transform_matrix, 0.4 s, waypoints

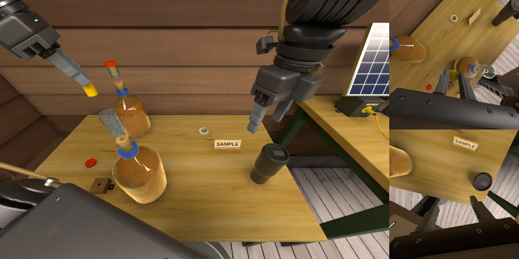R 396 -38 1135, 1 0 -100, 77 -64 1, 70. L 318 398 1198, 29 -23 -93, -64 -77 -1, 22. Base. Camera 126 30 1328, 66 26 -70, 37 -93 0
right matrix: 0.644 0.765 0.009 0.396 0.765 -0.644 -0.002 -0.038 0.004 0.008 -1.000 1.135; gripper: 0.070
left matrix: 0.713 -0.638 0.289 0.318 -0.596 -0.770 -0.229 0.398 0.369 -0.009 -0.929 1.198; gripper: 0.022
base: 0.000 0.000 0.000

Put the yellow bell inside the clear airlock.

right matrix: 0.644 0.765 0.009 0.396 0.765 -0.644 -0.002 -0.038 0.005 0.008 -1.000 1.135
left matrix: 0.577 -0.783 0.231 0.279 -0.724 -0.622 -0.297 0.312 0.377 0.004 -0.926 1.205; gripper: 0.019
